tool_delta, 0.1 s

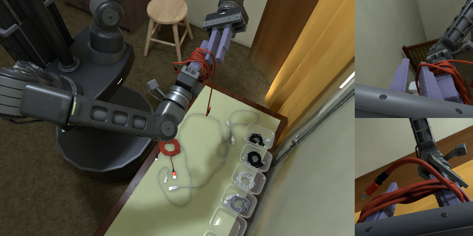R 74 537 517, 45 -14 88, 9 -97 -21, 58. L 95 486 447, -30 15 -94, -79 51 33, 19. Camera 1045, 0 87 48, 100 0 0

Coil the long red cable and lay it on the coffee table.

R500500500500500500501 L500500500500500500501
